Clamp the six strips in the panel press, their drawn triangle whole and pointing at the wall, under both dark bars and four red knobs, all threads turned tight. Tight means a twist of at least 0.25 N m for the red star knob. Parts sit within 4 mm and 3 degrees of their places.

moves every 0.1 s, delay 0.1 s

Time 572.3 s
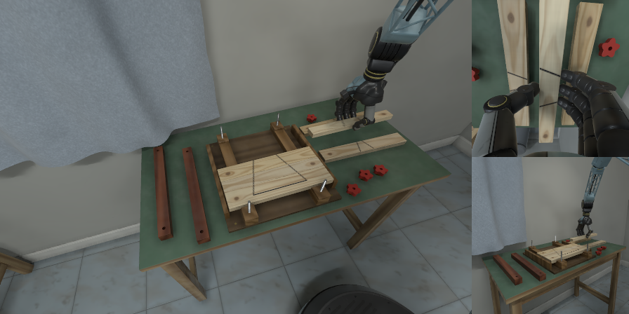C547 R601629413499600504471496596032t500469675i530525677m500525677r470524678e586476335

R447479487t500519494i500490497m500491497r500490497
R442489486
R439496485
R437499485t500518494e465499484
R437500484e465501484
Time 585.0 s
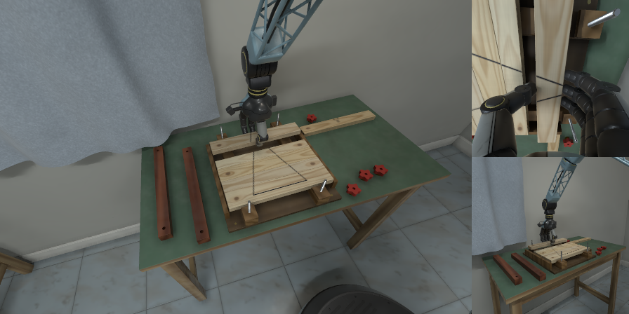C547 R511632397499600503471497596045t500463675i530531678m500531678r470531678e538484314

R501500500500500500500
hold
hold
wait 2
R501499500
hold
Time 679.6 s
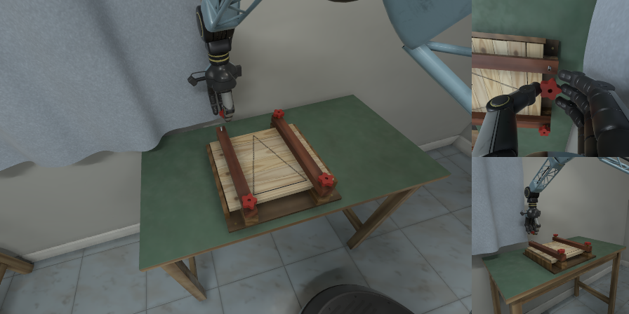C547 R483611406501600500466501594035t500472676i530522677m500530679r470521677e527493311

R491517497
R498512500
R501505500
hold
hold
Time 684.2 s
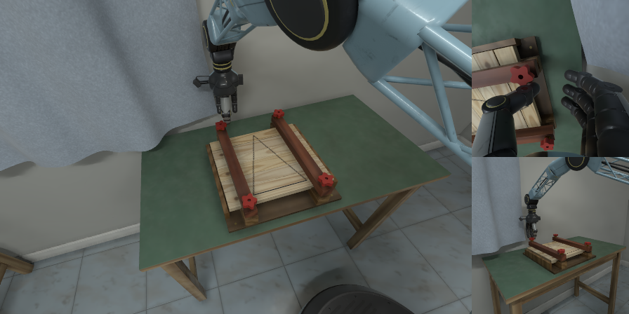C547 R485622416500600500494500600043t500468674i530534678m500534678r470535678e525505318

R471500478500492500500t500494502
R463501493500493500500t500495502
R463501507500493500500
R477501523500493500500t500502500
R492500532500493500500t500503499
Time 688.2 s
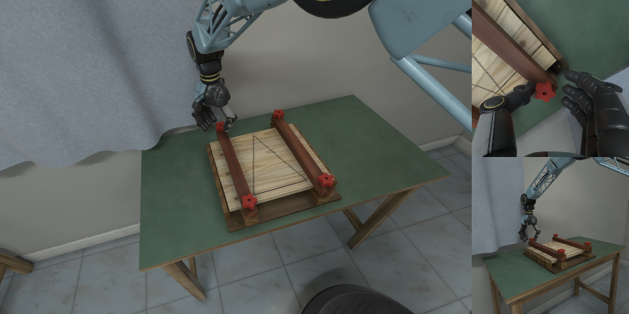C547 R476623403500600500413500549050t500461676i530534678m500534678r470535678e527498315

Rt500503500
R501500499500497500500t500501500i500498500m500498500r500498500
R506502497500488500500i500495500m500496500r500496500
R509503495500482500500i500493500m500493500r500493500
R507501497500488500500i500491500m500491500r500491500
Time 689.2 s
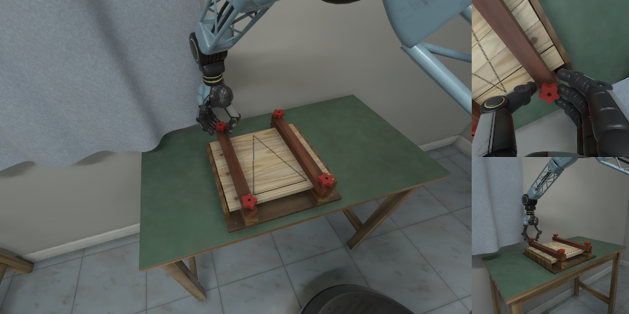C547 R478624402500600500405500532038t500462676i530520678m500523678r470521678e530495316

Rt500523492i500492496m500489496r500492497
Rt500519494i500491497m500487496r500491498
Rt500515495i500494499m500485496
R499499501500505500500t500516495i500496500m500483496r500495500
R498500502500520500500m500483495r500495499
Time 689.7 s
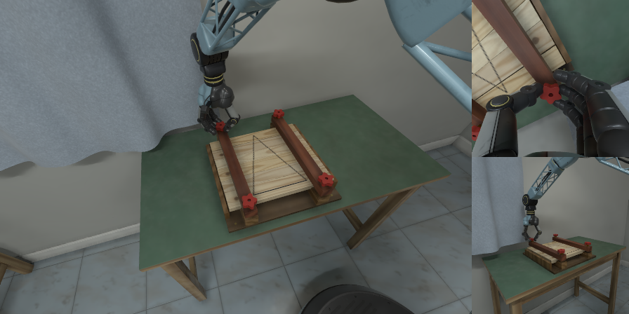C547 R479624402500600500405500533026t500476673i530512674m500525678r470516675e530495316

R498500503500535500500t500518494i500497500m500481495r500493499
R497500503500544500500t500519493i500497499r500493498e484510491
R498500504500548500500
R498500504500548500500i500498500m500481494r500493498
R499501504500547500500
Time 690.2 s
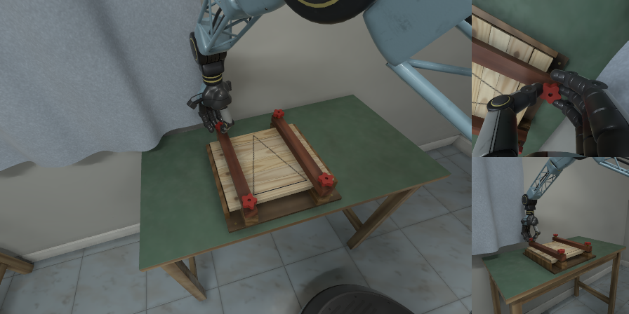C547 R478624402500600500441500581025t500476674i530508674m500524678r470515676e524498312

R500501504499547500500e485513493
R501501504499547500500
R501501504500547500500
R502501504500547500500
R503501504500547500500
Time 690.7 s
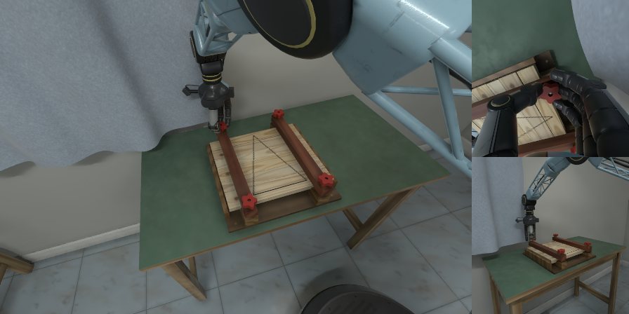C547 R477624404500600500521500598025t500476674i530507674m500524678r470514676e518504308

R503501503500547500500e488512493
R504501502500547500500
R504501502499547500500
R504501501499546500500
R504501501500538500500
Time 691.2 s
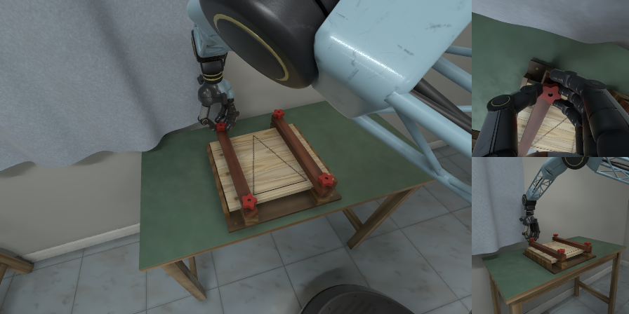C547 R478624405500600500587500550025t500475674i530507674m500523678r470515676e513509305

R503501500500522500500
hold
hold
hold
Rr500491497
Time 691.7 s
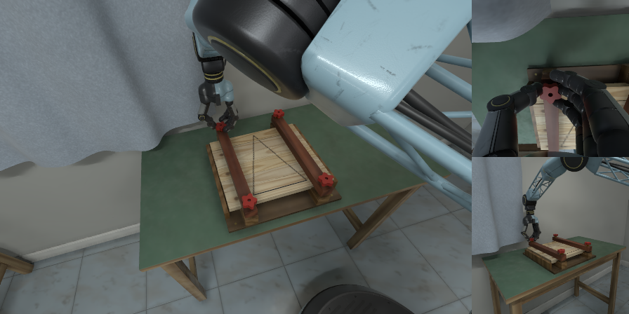C547 R479624406500600500598500519025t500475674i530507674m500524678r470515676e511511304

hold
hold
hold
hold
hold
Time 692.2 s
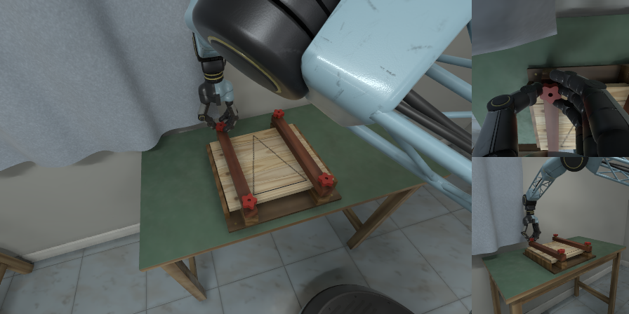C547 R479624406500600500598500519025t500475674i530507674m500524678r470515676e511511303

hold
hold
hold
hold
hold
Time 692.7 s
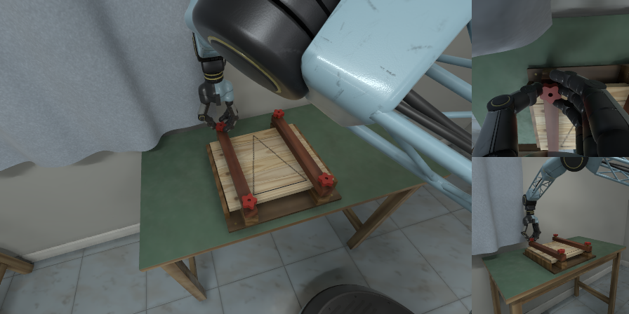C547 R479624406500600500598500519025t500475674i530507674m500524678r470515676e511511303

hold
hold
hold
hold
hold
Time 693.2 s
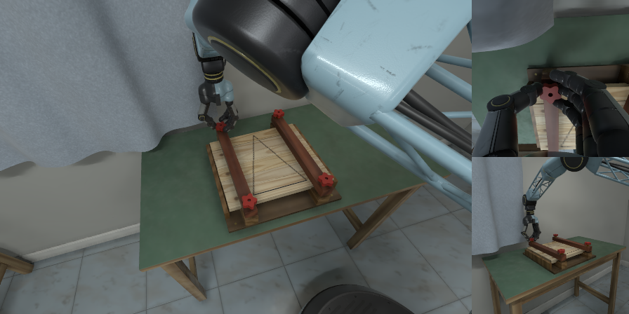C547 R479624406500600500598500519025t500475674i530507674m500524678r470515676e511511303

hold
hold
Rt500519493r500490496
hold
hold
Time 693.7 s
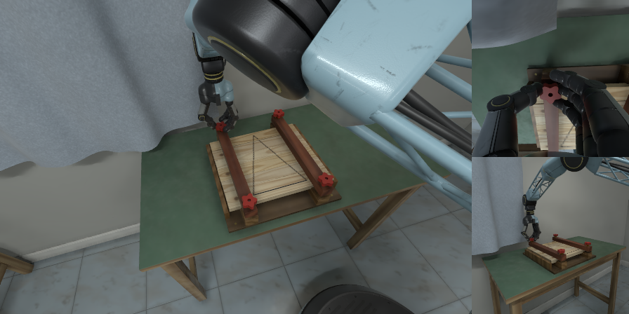C547 R479624406500600500598500519025t500475674i530507674m500524678r470515676e511511303

hold
hold
hold
hold
hold
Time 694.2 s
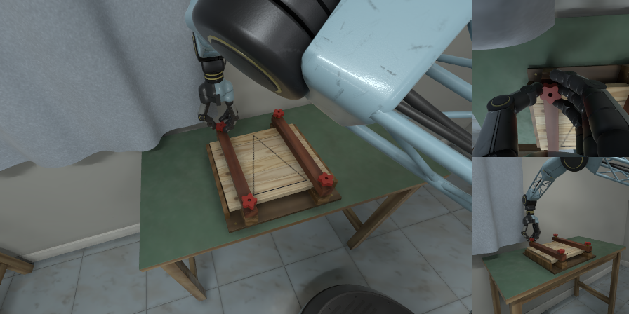C547 R479624406500600500598500519025t500475674i530507674m500523678r470515676e511511304

hold
hold
Rt500514495m500487496r500493497
Rt500504499m500496499r500498499
Rt500499500m500501500r500501500
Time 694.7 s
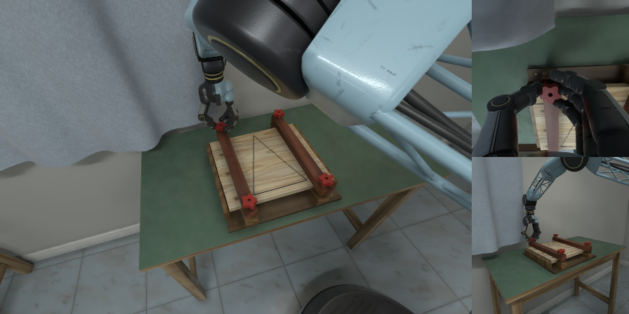C547 R479624406500600500598500519026t500475674i530507674m500524679r470515676e511511303

Ri500501500
Ri500502500m500501500r500501500
Rt500500499m500501500r500501500
Rt500498500i500504500m500503500r500504500
Rt500494500i500511502m500506499r500509501
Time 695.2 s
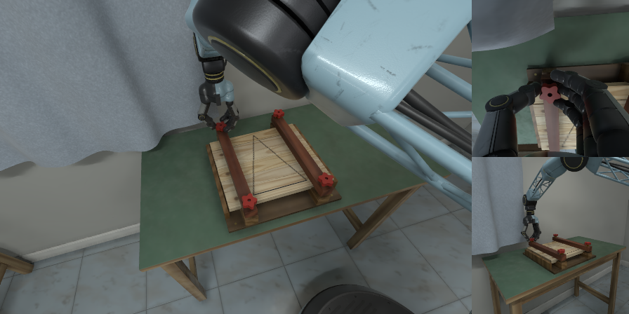C547 R479624406500600500598500517031t500472675i530509674m500526679r470517676e511511304

Rt500493501i500516503m500506499r500511501
Rt500493501i500516503m500503499r500509501
R500498500t500497501i500511502m500500501r500505501
R500493500t500501500i500506501m500499500e498499497
R500487499500499500500i500503501r500501501
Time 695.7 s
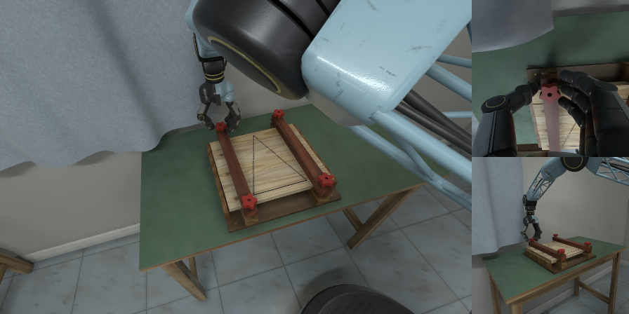C547 R479623406500600500599500517043t500465676i530527677m500531678r470528678e511511303

R501479493500494500500t500503500
R503473486500488500500t500502500i500502500r500502500
R506476474500476500500i500502500m500501500
R509486463500466500500
R510493455500460500500
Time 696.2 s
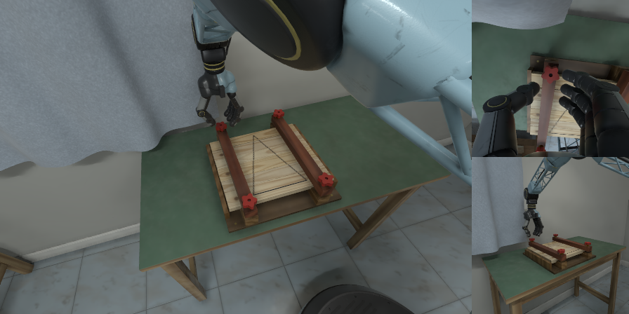C547 R481613398500600500591500542040t500467675i530530678m500530678r470530678e513501297

R511495453500457499500e513462472
R512497452500455499500e515463473
R512498451500455499500
R512497450499455499500
R512497450499455499500
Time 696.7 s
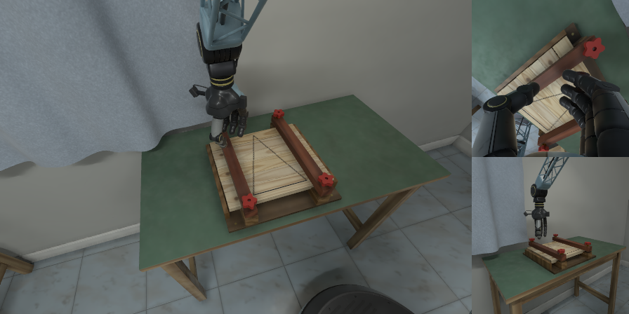C547 R489611373499600501533499594040t500468675i530530678m500531678r470531678e522479284

R511497451499455499500
R511497450500454499500
R512497450500454500500e527473483
R512499451499455500500e527476485
R512502451499455499500e526479489
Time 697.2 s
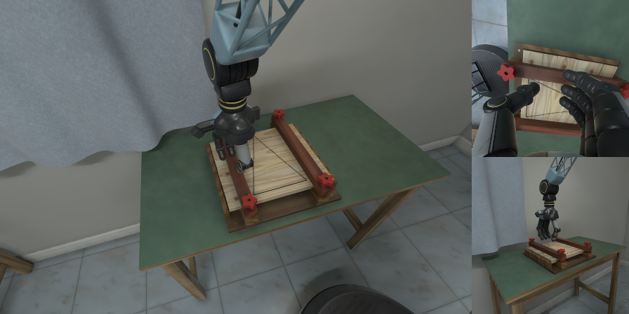C547 R496610347499600501452499588040t500468675i530530678m500531678r470531678e537462275

R511505452500456499500
R510509455500459499500
R509511462499465499500
R506511475499477499500
R504508487499488500500
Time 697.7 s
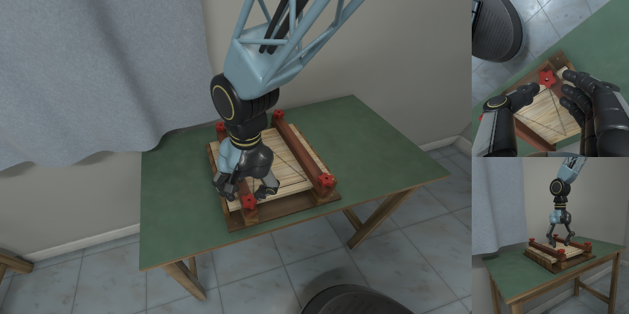C547 R503614325500600501406500534040t500468675i530530678m500531678r470531678e549453271

R501504494499495500500
hold
R500500500
hold
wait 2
R500504501500499500500
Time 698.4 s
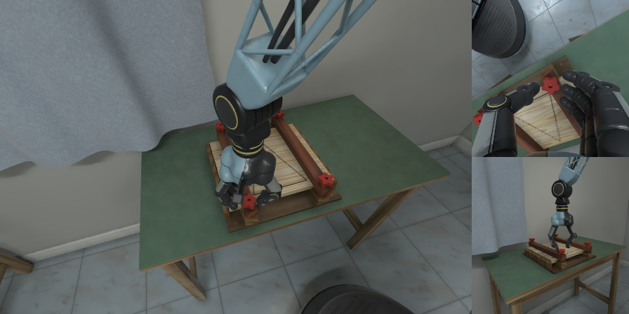C547 R503616322500600500404500527040t500468675i530530678m500531678r470531678e550453272

R501509501500497500500
R501514501500497500500
R501517501500498500500
R500515500
R500510500t500501500i500499500m500499500r500498500
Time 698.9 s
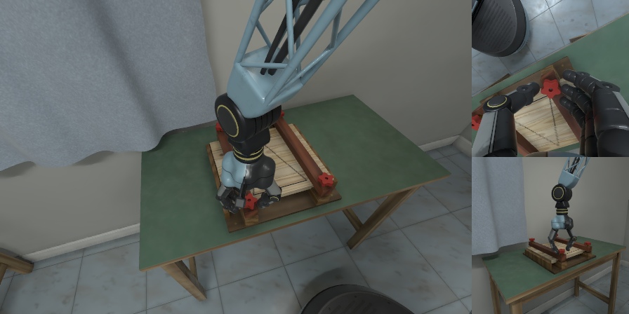C547 R504621323500600500403500524040t500468675i530530678m500531678r470531678e547455275

R500504500t500504500i500495500m500495500r500495500
R500501500t500508500i500492500m500492500r500492500
Rt500510500i500489500m500489500r500490500
Rt500501500i500501500m500499500r500499500
Rt500506498i500500499m500497498r500499499
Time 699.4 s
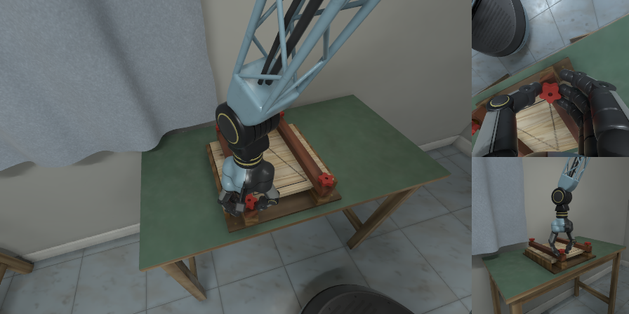C547 R503624322500600500403500523030t500473676i530523678m500526679r470524678e545457276

Rt500512495i500498498m500493497r500497498
Rt500515494i500494498m500491497r500494498
R500499501500502500500t500517494i500492498m500488497r500492498
R499499501500515500500t500518493i500493498m500487496r500493498
R497499502500530500500t500519493i500494498m500485496r500494498
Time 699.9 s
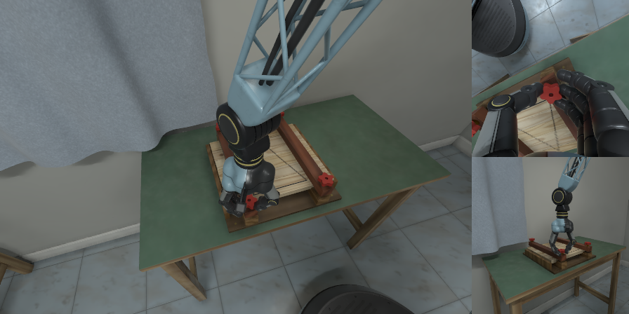C547 R504624322500600500403500524027t500476674i530519676m500526678r470518676e545457276

R497499503500541500500t500520492i500495499m500483495r500495498e484505483
R497499504500547500500t500521492i500496499m500482495r500493498
R497500505501551500500
R498499505501552500500i500498500
R499500505500551500500
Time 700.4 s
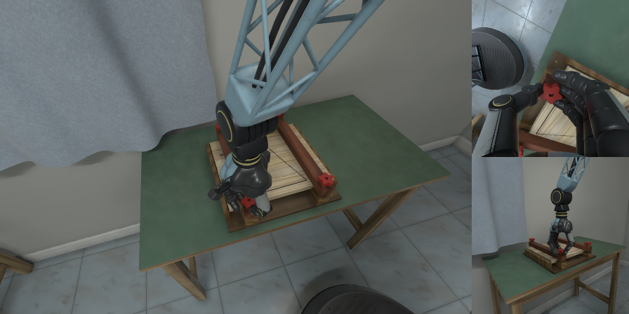C547 R502624323500600500443500582026t500477675i530512674m500526678r470516676e538459268

R500500506500551500500
R501500506500551500500e480511480
R502500506500551499500
R502500505500547499500
R503500505500540500500
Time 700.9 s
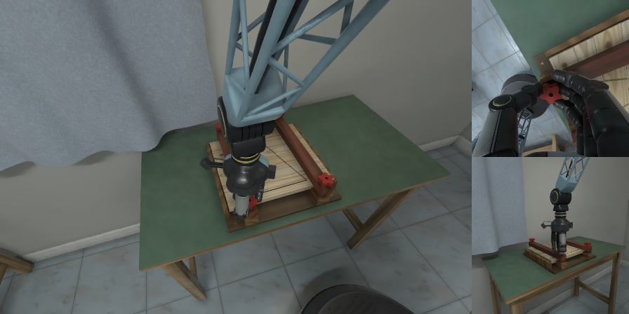C547 R502624324500600500529500596026t500476675i530511674m500526678r470516676e530464258

R503500504500525500500
hold
hold
hold
Rt500511496m500491498r500497499
Rt500500501m500499500r500500501
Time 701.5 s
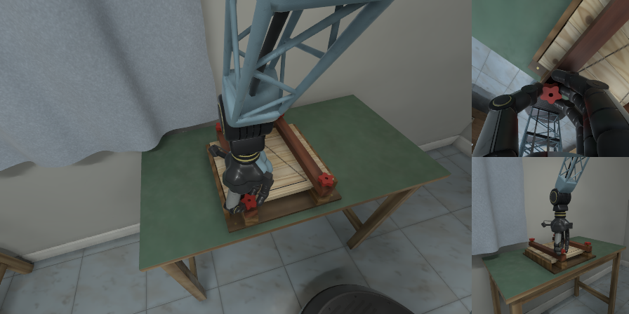C547 R502624325500600500561500579027t500476675i530511674m500526678r470516676e527466255

Rt500499500i500501500m500501500r500501500
hold
Rt500501499i500502500m500502500r500502500
Rt500501499i500502500r500502500
Rt500498499i500506501m500506500r500506500
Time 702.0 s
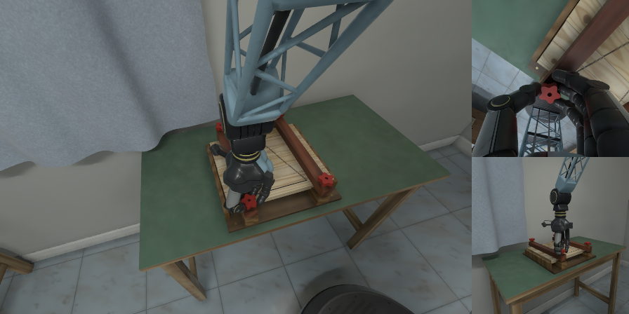C547 R502624326500600500562500578033t500472676i530512674m500527679r470518676e527466255

Rt500496500i500513503r500509501
Rt500495499i500514503m500503499r500509501
Rt500496500i500511503m500500499
R500497500t500498500i500507501m500498500r500504501
R500492499t500501500i500504501m500498500
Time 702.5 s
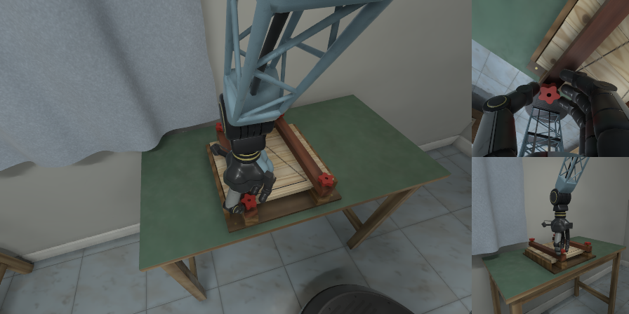C547 R503624326500600500562500578041t500467675i530526678m500531678r470527677e526466255

R502482500500499500500
R504472500500497500500
R510469502500489500500t500500501i500502500m500501500r500502500
R520475504500478500500e527480501
R529485506500469500500
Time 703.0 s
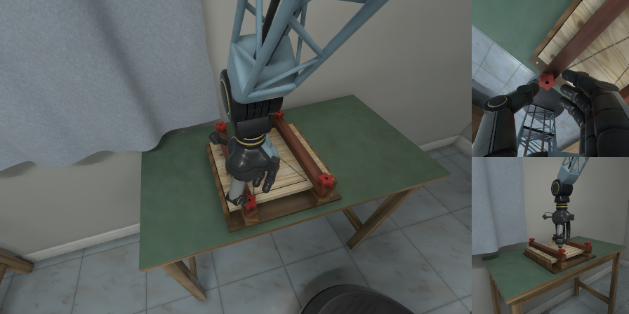C547 R505612326500600500553500585040t500467676i530530678m500530678r470529678e534460252

R535493506500463500500
R537498507500459499500
R538500507500458499500
R538500507500458499500
R538499507500458500500
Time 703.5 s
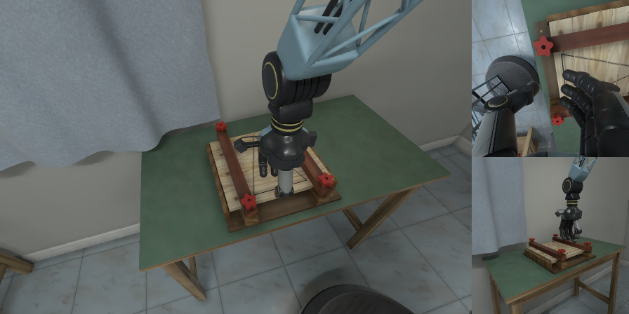C547 R524610331500600500485500599041t500467676i530531678m500531678r470531678e550451262

R538499507500458500500
R537500507500459500500e526492516
R536500507500460499500
R535503506500461499500
R535505507500461499500
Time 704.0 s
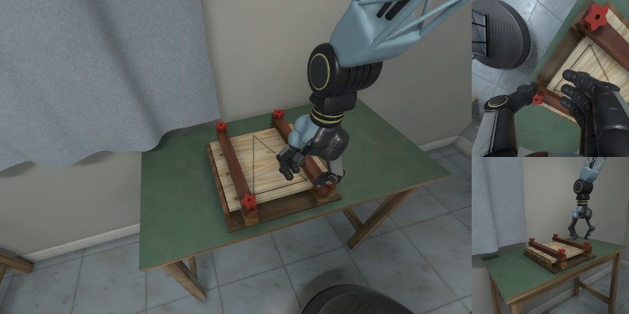C547 R543609335500600500421500562041t500467676i530531678m500531678r470531678e565445272

R534508507500463500500
R531511506500466500500
R523512504500475500500
R513510502500485499500
R505505501
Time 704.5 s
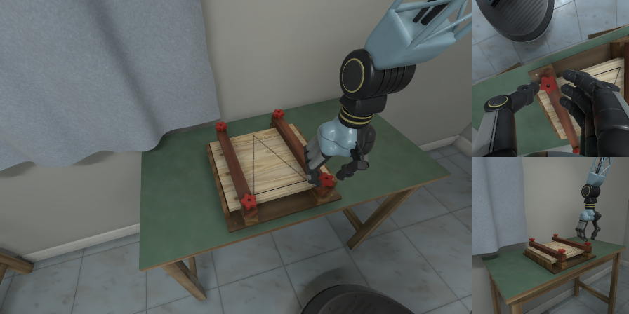C547 R558615339500600500400500509041t500467676i530531678m500531678r470531678e575445283

R501502500500498500500
hold
hold
R501504500500499500500
R501509500500496500500
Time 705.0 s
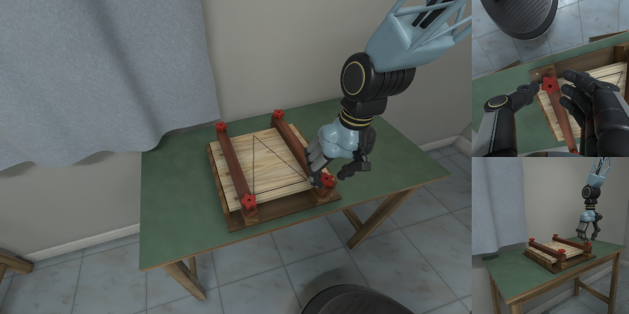C547 R558616339500600500400500505041t500467676i530531678m500531678r470531678e575445284

R501514501500495500500
R500517501501496500500
R501515500
R500510500500499500500t500503499i500498500m500498500r500498500
R500504500t500506499i500495500m500495500r500495500
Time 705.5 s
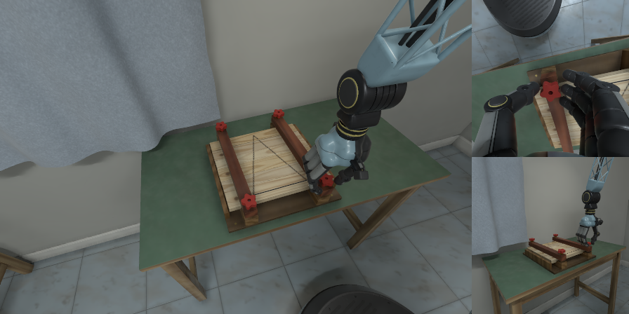C547 R559623339500600500400500499041t500467676i530531678m500531678r470531678e573449291

Rt500510500i500492500m500491500r500492500
Rt500511500i500489500m500489500r500490500
Rt500503499i500499499m500499499r500499499
Rt500509496i500498499m500495498r500498499
R500501500t500517492i500496497m500490496r500495497
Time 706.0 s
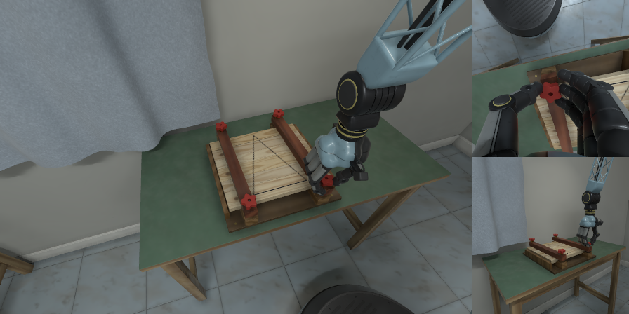C547 R559623339500600500400500498031t500473676i530522678m500527679r470522678e572449292

Rt500521491i500492497m500488496r500492497
R499500500500502500500t500520491m500487495
R497499501500515500500t500521491i500493498m500484495r500493498
R496499502500531500500t500521492m500483495e484502492
R496499502500542500500
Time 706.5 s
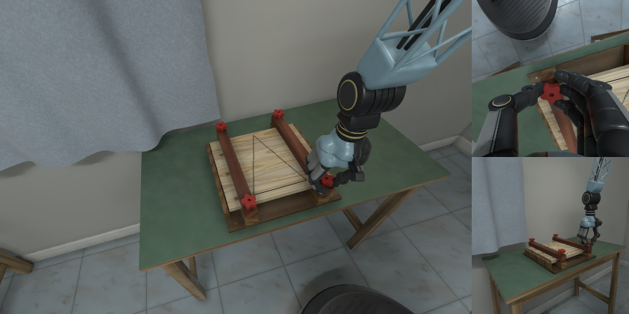C547 R559624339500600499401500513026t500477674i530514674m500527678r470517675e572450292

R495499503500548500500r500495499
R496499504500551500500i500499500
R496499505500552499500m500482495
R497500506501552499500e472508489
R498500506501552500500e473508489
